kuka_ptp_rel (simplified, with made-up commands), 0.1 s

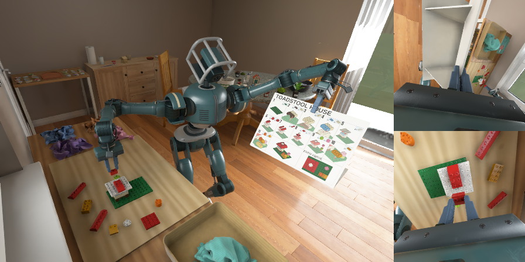R joints 82 111 -74 100 -86 98 159, 249 -597 168, 0 0 -100, 19 -98 0, 24. L joints 132 39 -112 50 138 -99 34, 541 279 430, 13 -48 -87, 24 -83 50, 3. Torso joints 302. Base. Camera 1109 -616 828, -77 40 -50, 44 90 3

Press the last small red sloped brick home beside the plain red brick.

R: PTP_REL {A1 -0.45, A2 0.29, A3 -1.41, A4 0.12, A5 -0.11, A6 -1.82, A7 -0.25}
R: GRIP(13.4)
L: GRIP(0.0)
SET_base({forward 0.3, left 0.1, turn_left 0.00})
